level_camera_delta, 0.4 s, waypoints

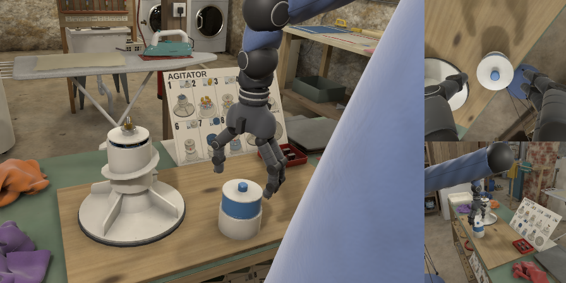R 94 421 682, -1 100 0, 81 1 -58, 114, tips 0 -69 177, 15 68 178, -15 67 178. Camera 576, 2 44 90, 100 -5 0

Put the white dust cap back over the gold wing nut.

R501568500t500500500i500500500m500500500
